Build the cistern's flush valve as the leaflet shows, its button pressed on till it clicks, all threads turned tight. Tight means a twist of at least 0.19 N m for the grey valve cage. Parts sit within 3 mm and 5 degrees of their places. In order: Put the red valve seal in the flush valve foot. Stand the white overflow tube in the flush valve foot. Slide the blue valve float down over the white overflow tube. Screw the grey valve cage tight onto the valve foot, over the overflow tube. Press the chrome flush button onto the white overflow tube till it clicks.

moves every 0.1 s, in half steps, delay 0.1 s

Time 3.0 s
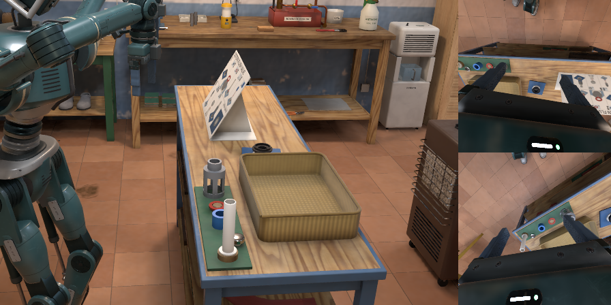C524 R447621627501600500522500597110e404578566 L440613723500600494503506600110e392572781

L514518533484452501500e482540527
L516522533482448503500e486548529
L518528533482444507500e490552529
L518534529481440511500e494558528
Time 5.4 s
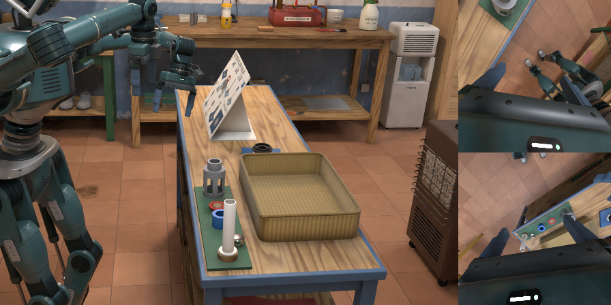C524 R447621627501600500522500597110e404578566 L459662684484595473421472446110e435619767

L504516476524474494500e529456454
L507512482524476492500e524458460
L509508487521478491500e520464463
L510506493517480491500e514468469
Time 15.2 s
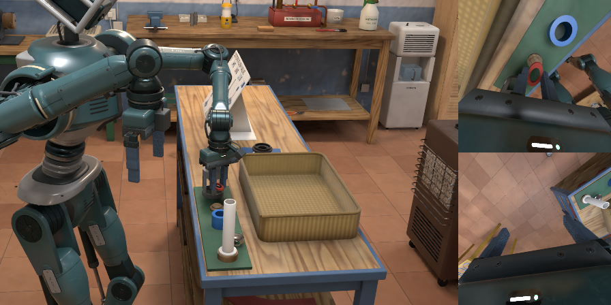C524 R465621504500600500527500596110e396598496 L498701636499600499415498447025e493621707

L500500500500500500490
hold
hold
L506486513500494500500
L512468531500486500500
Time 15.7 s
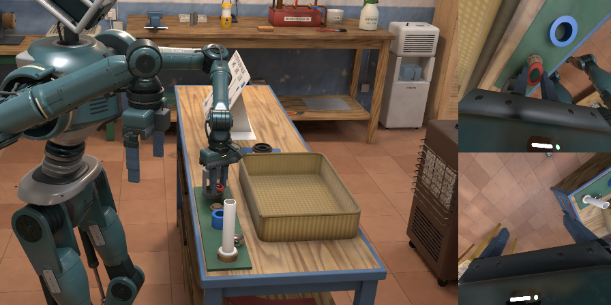C524 R465621504500600500527500596110e396598496 L498701636499600499415498447025e493621707

L520450552500476500500
L526442568502468498500
L531450579502464498500
L531466583502462500500
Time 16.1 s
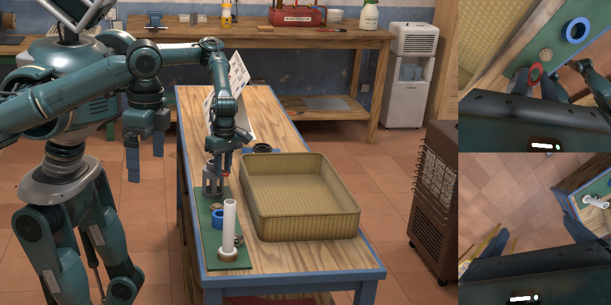C524 R465621504500600500527500596110e396598496 L502692646500600499425499434025e488616717

L534482589500462500500e457488563
L536496591500462500500
L534504585500462500500
L529506577502462500500
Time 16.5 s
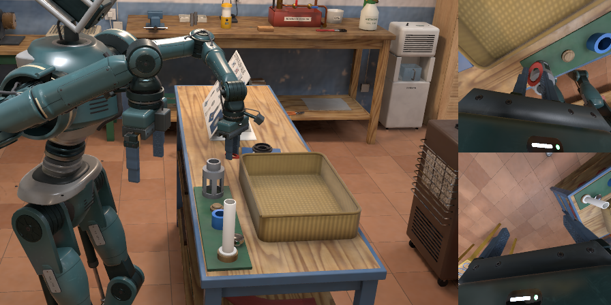C524 R465621504500600500527500596110e396598496 L510687664500600499447499415025e479614731

L529504577502460500500
L531506579500462500500
L531506581500462500500
L531506581500462500500
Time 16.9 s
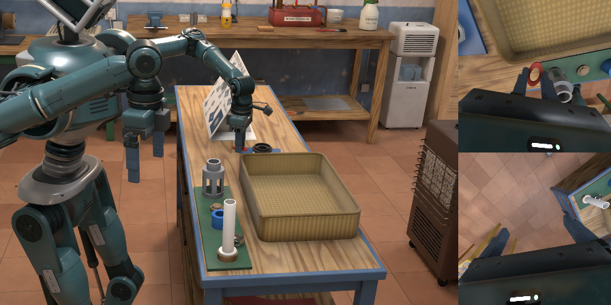C524 R465621504500600500527500596110e396598496 L516689681500600499473499404025e472615739

L531508583500460500500
L531510581502462500500
L531512581502462500500
L531516581500462500500e489500509
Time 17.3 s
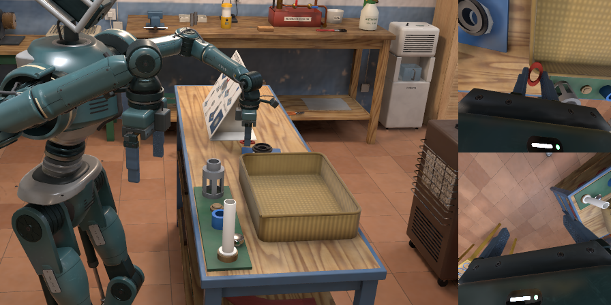C524 R465621504500600500527500596110e396598496 L523690698500600499501499400025e466616743

L531520583500462500500e493498507
L531524583502462498500
L531526583502462498500
L531528581500462500500
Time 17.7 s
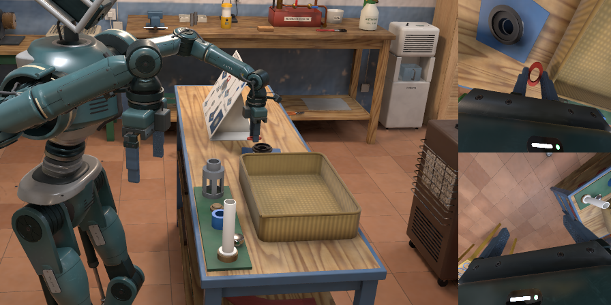C524 R465621504500600500527500596110e396598496 L530695716500600500529500404025e465616745

L531528577500464500500
L528526569500466500500
L522520552502474500500
L514514535502484498500
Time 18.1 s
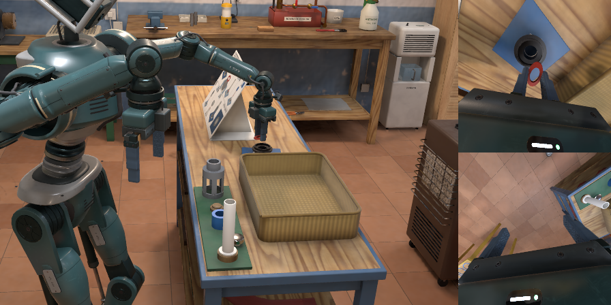C524 R465621504500600500527500596110e396598496 L537701733500600499554500416025e468619742

L508508519500492498500
hold
hold
hold
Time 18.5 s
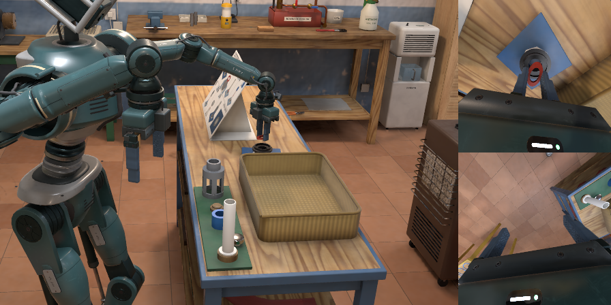C524 R465621504500600500527500596110e396598496 L539703738501600499561499421025e469620741

L500510498
L502522498
L502526498
L502522500
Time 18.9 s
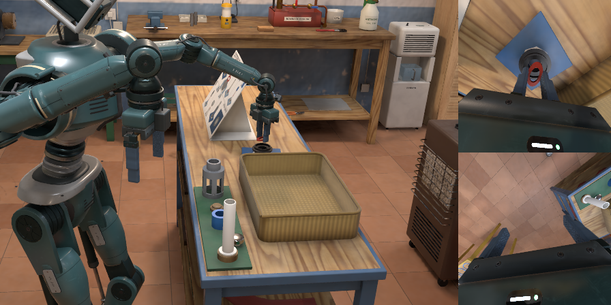C524 R465621504500600500527500596110e396598496 L539705737500600499561499420025e470621741

L500520500
L500518500
hold
hold
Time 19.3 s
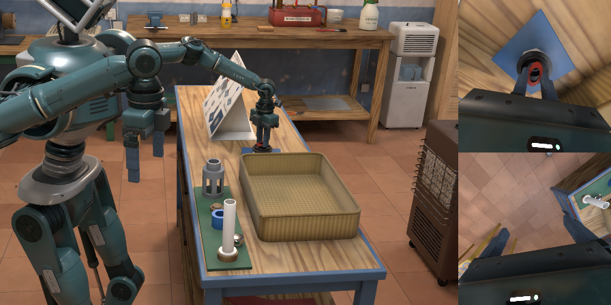C524 R465621504500600500527500596110e396598496 L539709737500600499561499420025e471623739

hold
L500500500500500500528
hold
hold
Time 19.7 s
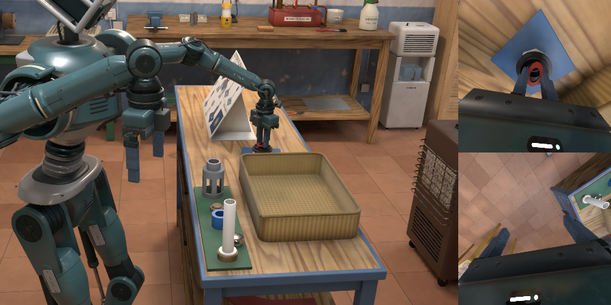C524 R465621504500600500527500596110e396598496 L539709737501600499561499420029e471623739

hold
hold
hold
hold
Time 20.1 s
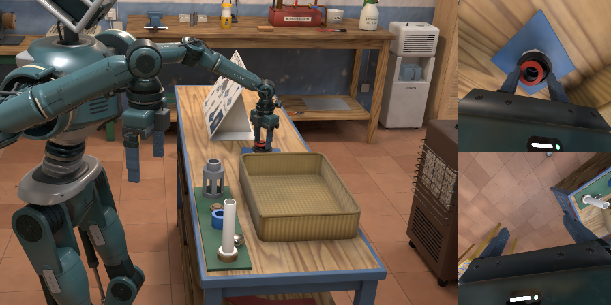C524 R465621504500600500527500596110e396598496 L539709737501600499561499420053e471623739

hold
hold
hold
hold
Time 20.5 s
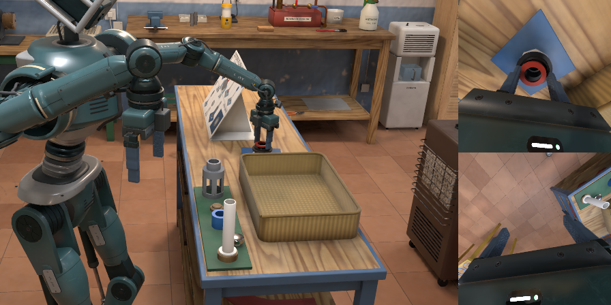C524 R465621504500600500527500596110e396598496 L539710737501600499561499420053e471623739

hold
hold
hold
hold
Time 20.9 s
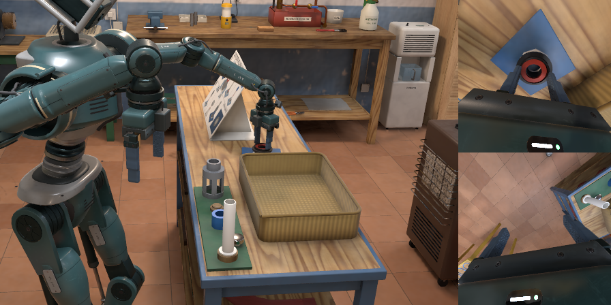C524 R465621504500600500527500596110e396598496 L539709737501600499561499420053e471623739

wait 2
L500480500500500500497
L497458492
L492448465500506500500
L486448433500514500500
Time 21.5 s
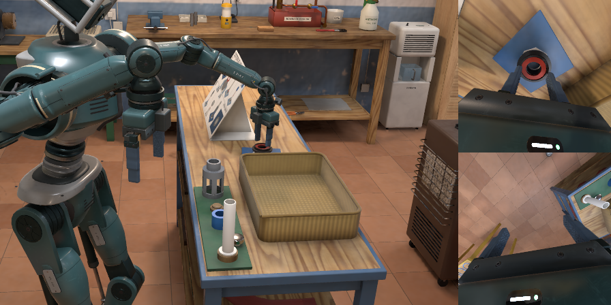C524 R465621504500600500527500596110e396598496 L539705737501600499561499420050e470621740

L484454407500518500500e497476506
L483462399502518502500
L480468394500518502500
L480472394500518500500
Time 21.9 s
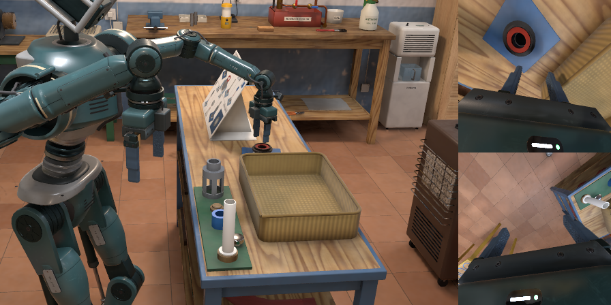C524 R465621504500600500527500596110e396598496 L536695719500600500551500414050e468617742

L480476392500520500500
L482480391500520500500
Re500502500 L482482389498520500500e535488468
L479482388498520500500
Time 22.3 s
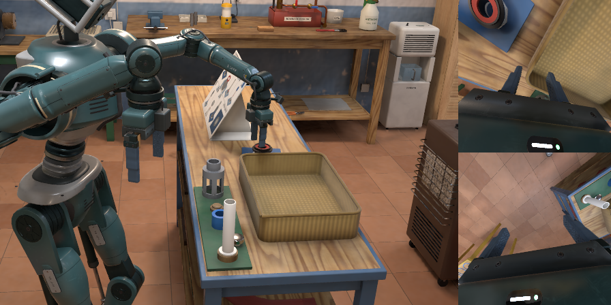C524 R465621504500600500527500596110e396598496 L531690696500600500538500408050e472615738

L480482390500520502500
L480482390500522502500
L480482390500520500500
L477482388498520500500e540488441
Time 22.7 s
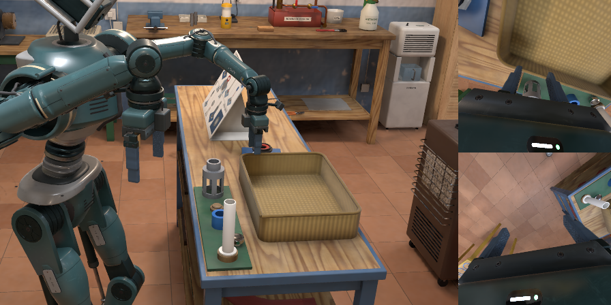C524 R465621504500600500527500596110e396598496 L527686673500600500524500403050e481613729

L480482392498520500500e539488435
L480480390500520500500e538486427
L480482392500520500500
L480482392500520500500
